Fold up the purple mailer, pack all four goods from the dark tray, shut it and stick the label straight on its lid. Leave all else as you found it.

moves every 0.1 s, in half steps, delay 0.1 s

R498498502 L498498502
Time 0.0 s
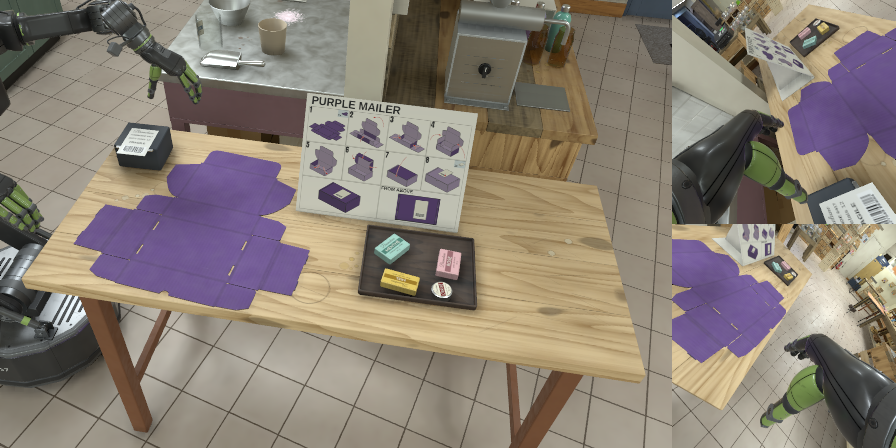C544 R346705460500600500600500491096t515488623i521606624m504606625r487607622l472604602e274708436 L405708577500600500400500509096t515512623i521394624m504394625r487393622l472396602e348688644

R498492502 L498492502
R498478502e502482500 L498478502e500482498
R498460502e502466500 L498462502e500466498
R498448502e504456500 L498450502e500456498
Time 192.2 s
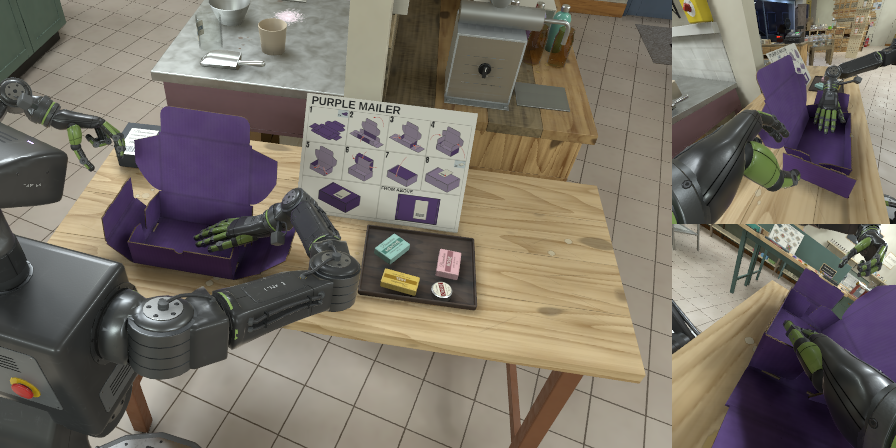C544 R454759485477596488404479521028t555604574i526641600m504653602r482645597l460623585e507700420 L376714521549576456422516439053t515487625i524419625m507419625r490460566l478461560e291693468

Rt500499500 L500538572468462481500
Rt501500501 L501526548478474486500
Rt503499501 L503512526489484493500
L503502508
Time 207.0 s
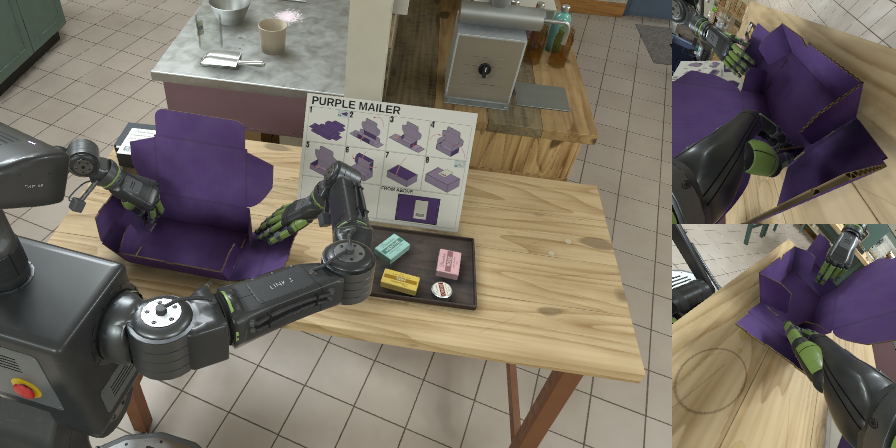C544 R489749489509600498402509519028t555604574i526641601m504653602r482645597l460623585e512689417 L397749508498595530401493516000t515460624i523448625m506448625r490457556l478458551e304702474

R468502501 L498506496506500499500
R474500499 L495508494510500499500
R481502496 L495510494514500499500
R489502495 L495512492518500496500
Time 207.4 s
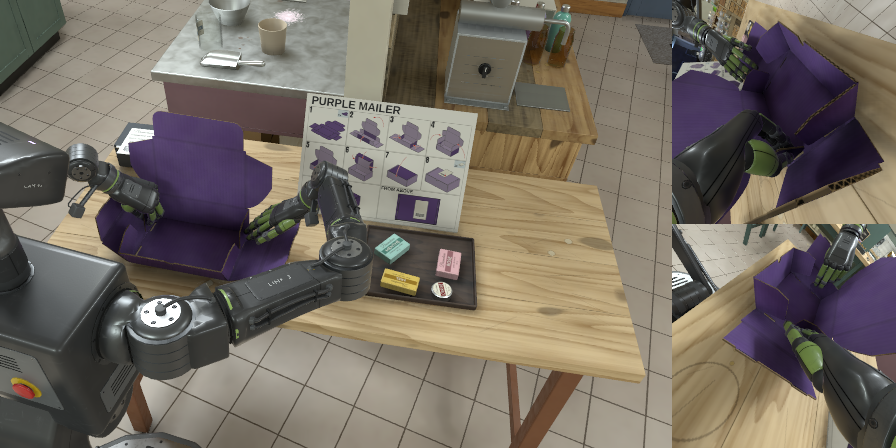C544 R483750490509600498402509519028t555604574i526641601m504653602r482645597l460623585e512688417 L397750507499593536401493515000t515460624i523449625m506448625r490457556l478458551e302703472

R495504494 L497514492520500496500
R497504494 L497514492520500498500
R499502494 L495514494516500498500
R502498496 L498510496512500497500
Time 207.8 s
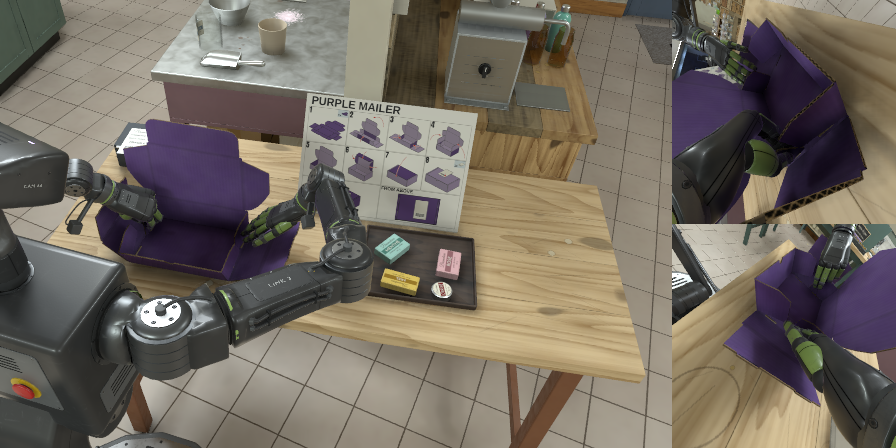C544 R482751489509600498402509519028t555604574i526641601m504653602r482645597l460623585e512689417 L397752506502587549401494514000t515460624i523449625m506448625r490457556l478458551e299706470

R504496498 L498508498508500499500
R508490497 L498506498504500500500
R512480495500500502500
R513460491503500506500
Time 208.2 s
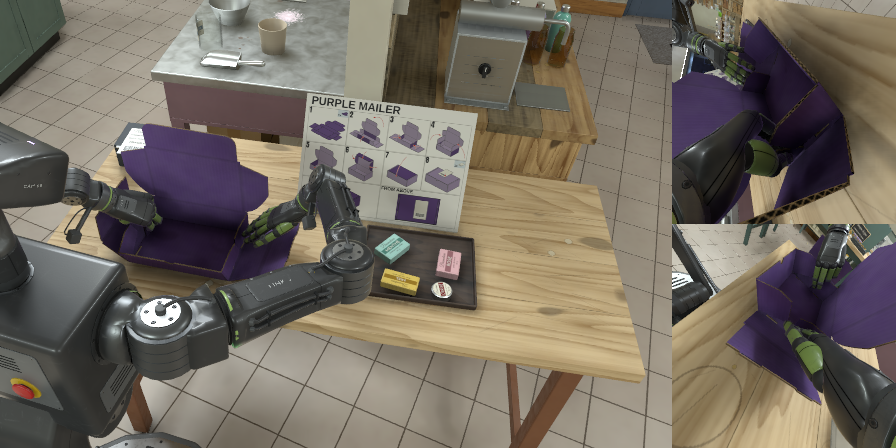C544 R484750488508600498402509519028t555604574i526641601m504653602r482645597l460623585e513688416 L397753506503585553401495514000t515460624i523449625m506448625r490457556l478458551e298707469

R507444487505498510500
R484438482510498515500
R456446481518498518500
R424466484526496519500e518502460
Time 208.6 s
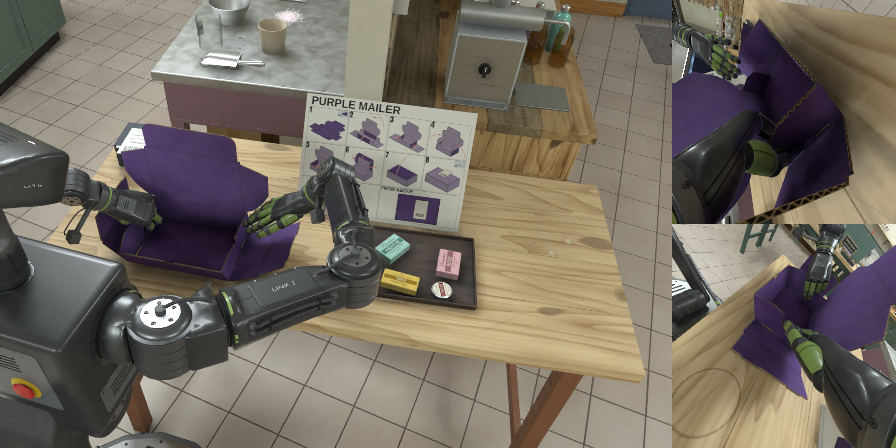C544 R482739486500600504402499519028t555604574i526641601m504653602r482645597l460623585e517686409 L397753506503585553401495514000t515460624i523449625m506448625r490457556l478458551e298707469

R402484486532496519500e514508464
R396496489534496518500
R402498490532496517500
R425500492526496513500
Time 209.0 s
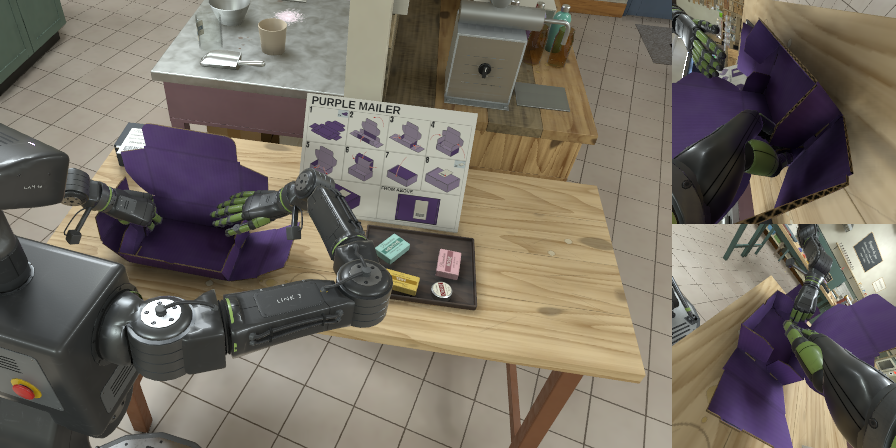C544 R462736484486595527403482513028t555604574i526641601m504653602r482645597l460623585e519689402 L397753506503585553401495514000t514460624i523449625m506448625r490457556l478458551e298707469

R449498493517498510500
R476500497509500505500
R492500499
hold
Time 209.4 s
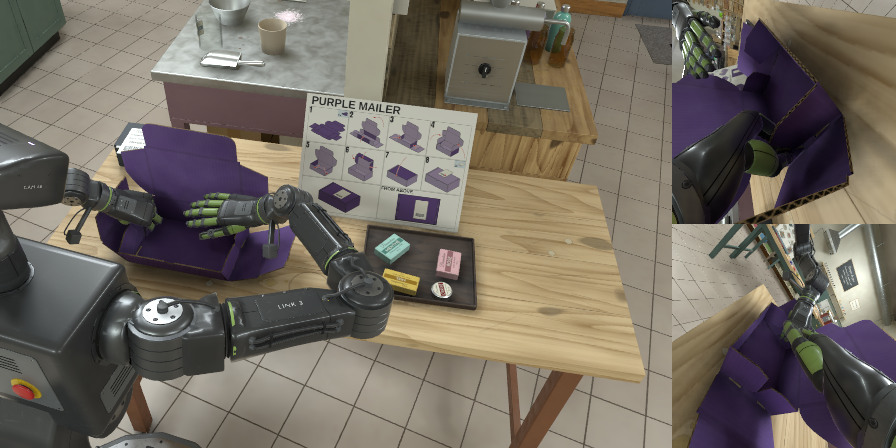C544 R453735483481591536404476510028t555604574i526641601m504653602r482645597l460623585e519691401 L397753506503585553401495514000t515460624i523449625m506448625r490457556l478458551e298707469

hold
R498524498
R498552498502500500500
R498564498e496522500
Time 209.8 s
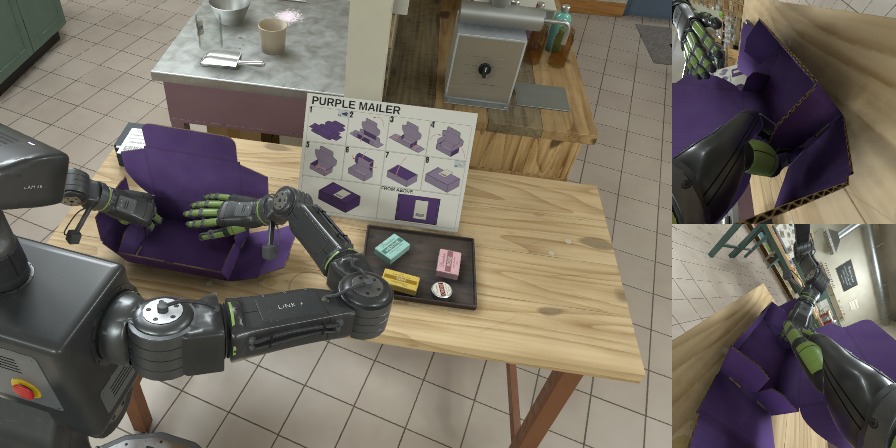C544 R452739483481591536404476510028t555604574i526641601m504653602r482645597l460623585e519694401 L397753506503585553401495514000t515460624i523449625m506448625r490457556l478458551e298707469

R500560498e494522503
R500548498e494522503
R500536498498500500500e494518505
R498524504490500503500e492510517
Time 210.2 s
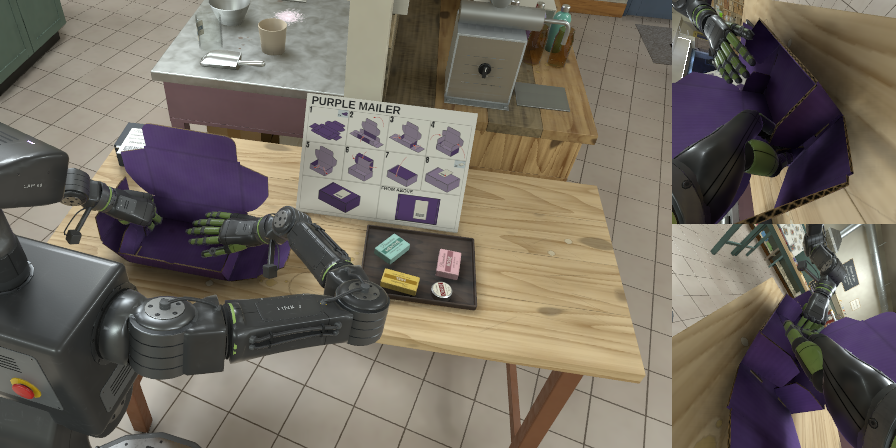C544 R453752483481591537404476510028t555604574i526641601m504653602r482645597l460623585e518698402 L397753506503585553401495514000t514460624i523449625m506448625r490457556l478458551e298707469

R499518508478500504500
R499516508472500505500
R499516506470500505500
R501516506472500505500
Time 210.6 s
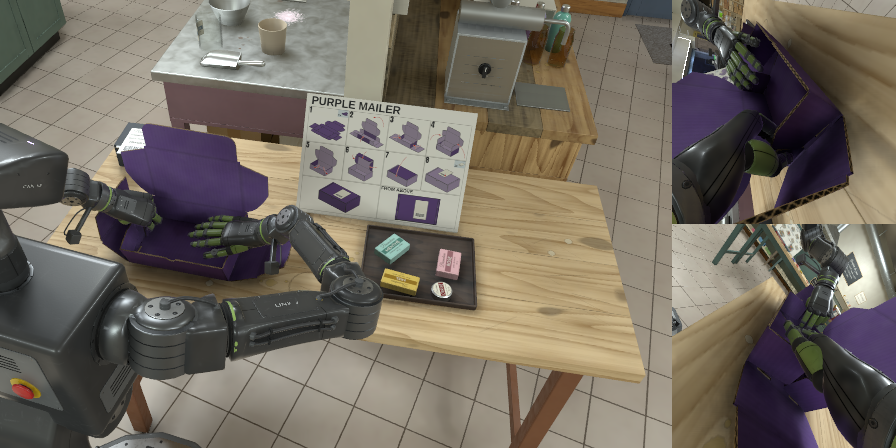C544 R452755484477595522405474514028t555604574i526641601m504653602r482645597l460623585e515700409 L397753506503585553401495514000t514460624i523449625m506448625r490457556l478458551e298707469

R501518506472500505500
R498518504472500505500
R498518502472500505500
R498514498478500502500
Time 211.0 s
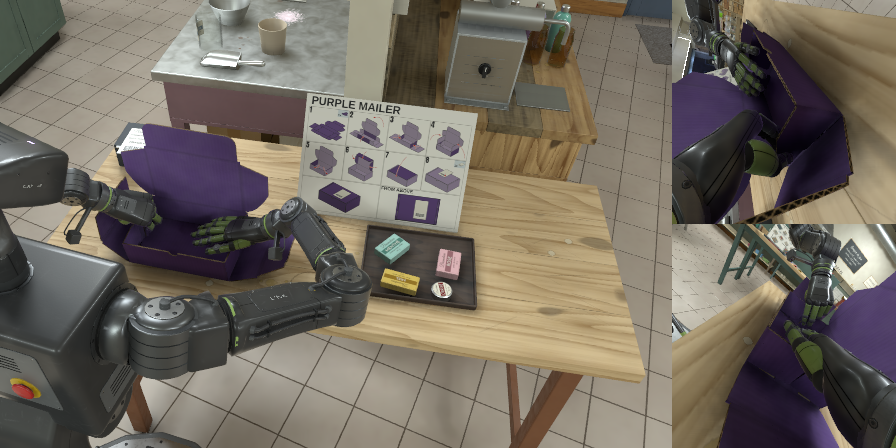C544 R452758485473596502406473520028t555604574i526641601m504653602r482645597l460623585e510702416 L397753506503585553401495514000t515460624i523449625m506448625r490457556l478458551e298707469

R497512494484500502500
R497510490488500501500
R497510490490500501500 Lm499518489
hold
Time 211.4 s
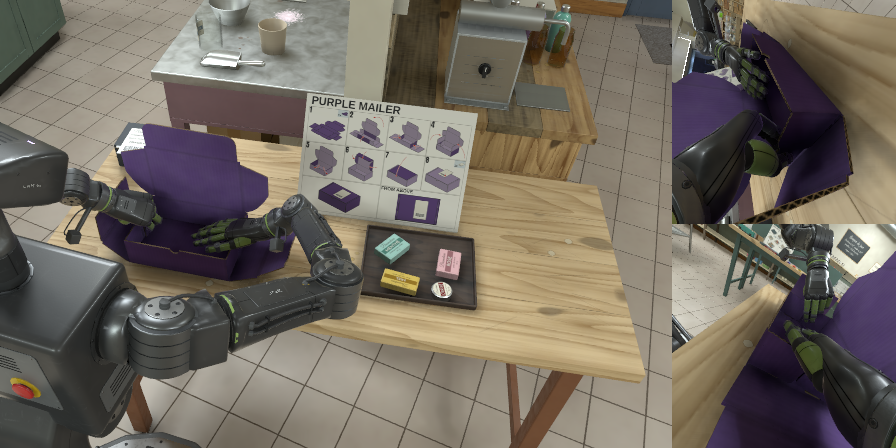C544 R452760484471595490406474523027t555604574i526641601m504653602r482645597l460623585e508702419 L397753506504585553401495514000t515460624i523449625m506448625r490457556l478458551e298707469

Rl500499501
hold
hold
R499510494498500498500l501499501e498498504 Lt502479492i498510496m499509495
R499510494496500500500e497498506 Lt499500500i500501500m500501500
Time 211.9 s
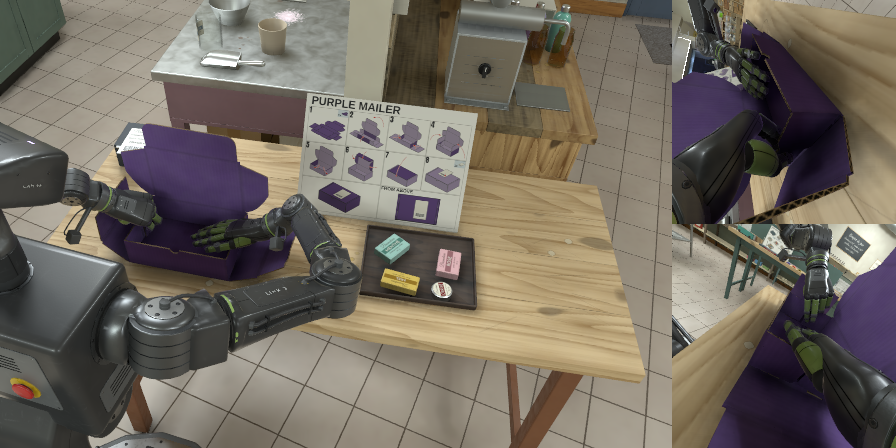C544 R451760484471595489406474524027t555604574i526641601m504653602r482645597l460622586e508702419 L397753506504585553401495514000t515460624i523449625m506448625r490457556l478458551e298707469

R499512492494500501500l501500501 L498506500500498502500t500502500i500498500m500498500
Rl500500501 Lt500504500i500496500m501496500
Lt501509500i500489500m500488500r500501502l500501501
Rl499501499 L498498502t501511500i501486500m500487500r500500504l501503503
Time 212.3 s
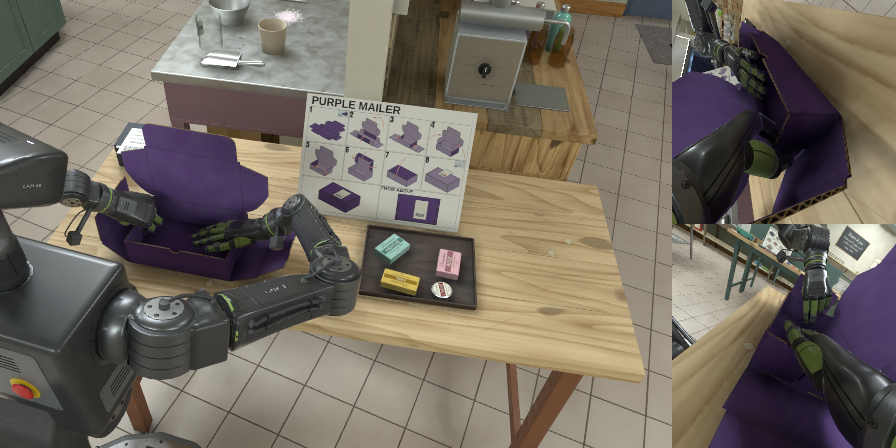C544 R451760484470595488407474524027t555604574i526641601m504653602r482645597l461621587e508702419 L396754505502585553401494513007t514465624i524444625m506443625r490457556l478458551e298707469

L500494500t501506500i500490500m500491500r500501504l501502505
L500490500i500497500m501497500r500502506l500501503
L499482494m501501500r500502505l500500502
L497470490r500501504l500500503
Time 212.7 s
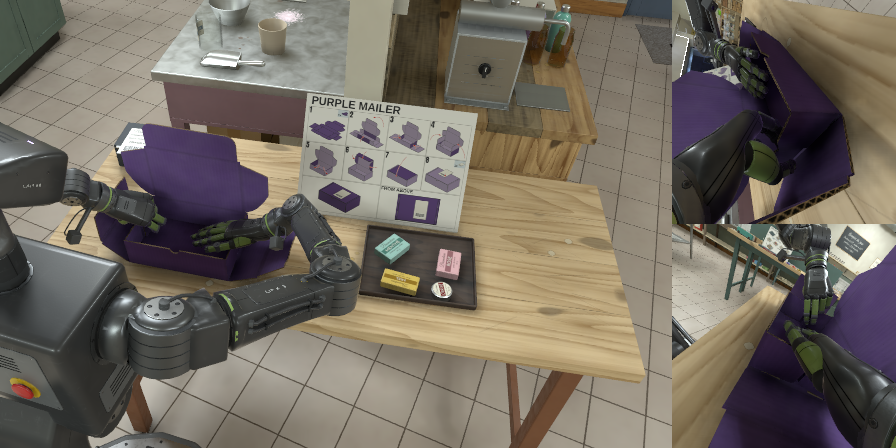C544 R451760484470595488407474524027t555604574i526641601m504653602r482645597l460623586e508702419 L396752505502585553401494513022t515471624i524435625m506435625r490459563l478461555e298706469

Rt501499500l500501499 L492448483494502499500
L486426479486504498500r500500502l500500503
L472408485473508493500
Rt503499501l501499501 L457404491458512486500e464460486
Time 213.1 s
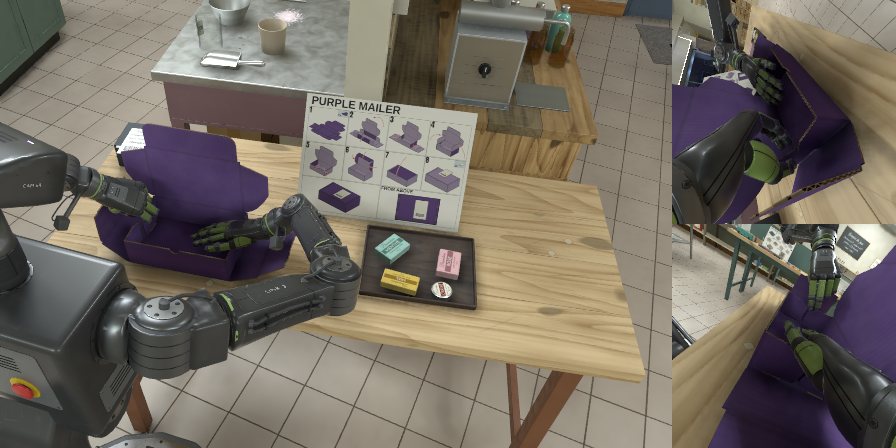C544 R451760484470595488407474524028t555604574i526641601m504653602r482645597l460624584e508702419 L393738501506589544401499517021t515471624i524435625m507435625r490460566l478461559e294699468

Rt504498501l501498502 L436414501449514477500l501500501e455482471
Rt501499501l500499501 L418436509449514471500
Rt497501500l499501498 L407474518450512465500
Rt498501500 L406514524456508462500
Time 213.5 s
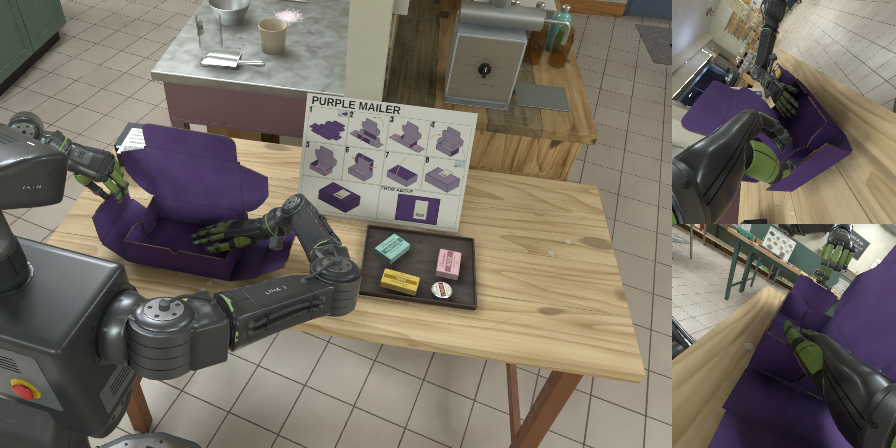C544 R451760484470595488407474524028t556603575i526641601m504653602r482645597l460622586e508702419 L378725501528595509406526523021t515471624i524435625m507435625r490460566l479461559e284697460

Rt498501500 L426554520466504467500
Rt497501500 L455578513477502476500
Rt498501500 L482574504487502487500
R501512494494500501500 L498554500494500497500
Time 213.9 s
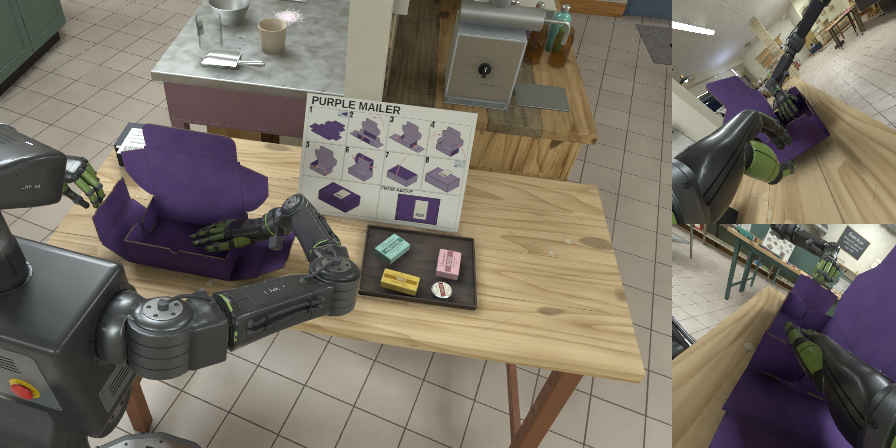C544 R451760484470595488406474524027t553605575i526641600m504653602r482645597l460623584e508702419 L367738504546588491414547518021t515471624i524435625m507435625r490460566l479461559e282705455

Rt499500500 L502528498
Rt499500500l501500500
hold
Rl501500501
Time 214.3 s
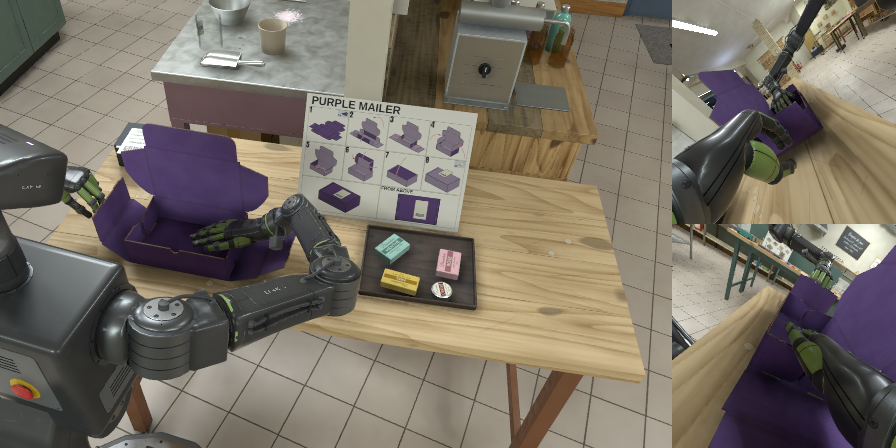C544 R451760484470595488407474524027t552605574i526641600m504653602r482645597l460623584e508702419 L367742504546588491413547518021t515471624i524435625m507435625r490460566l479461559e282706455

Rl500499501 L502498498
Rt502499500
L504498498
Rt501500500l500500501
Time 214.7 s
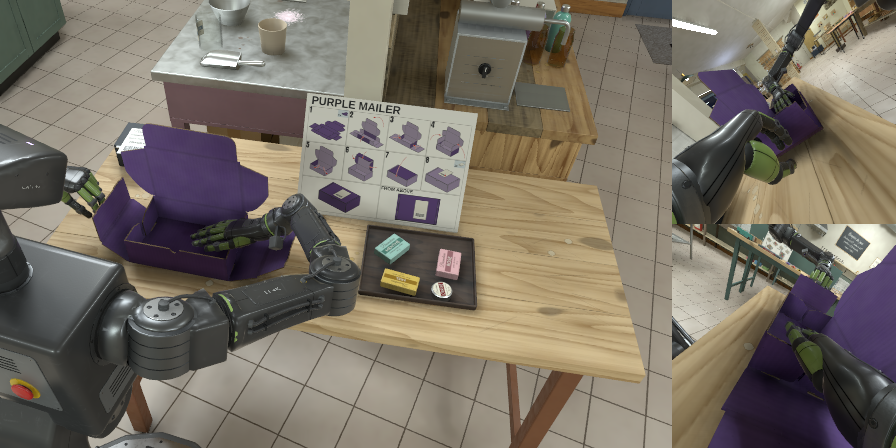C544 R451760484470595488407474524027t553604574i526641600m504653602r482645597l460622585e508702419 L367742504546588491413547517021t515471624i524435625m507435625r490460566l479461559e282706455

hold
Rt498501500l500500501
hold
Rt498500500 L502498500
Rl499500499 L504500500t500511500i500489500m500489500
